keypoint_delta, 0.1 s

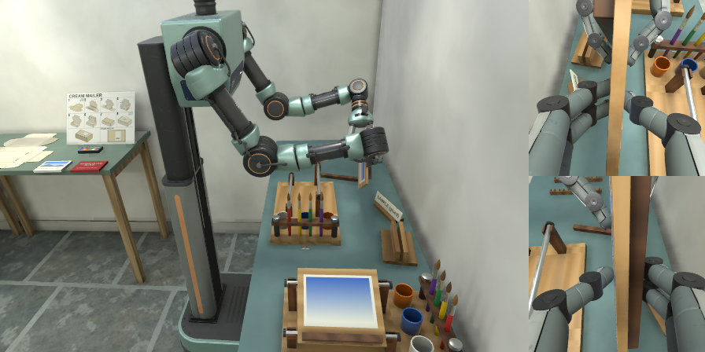R 306 545 1076, 13 61 78, 99 -2 -14, 8, tips 0 -11 145, 12 14 146, -12 14 146. L 316 533 1145, -7 65 -75, -100 -1 9, 1, tips 0 10 144, 12 -8 146, -12 -9 146. Base. Camera 767, -3 48 88, 100 6 0

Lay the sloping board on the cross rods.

R500500500471500504529499496t500480499i500516500m500515500 L500500500504499499495499500t500470481i500527485m500523487
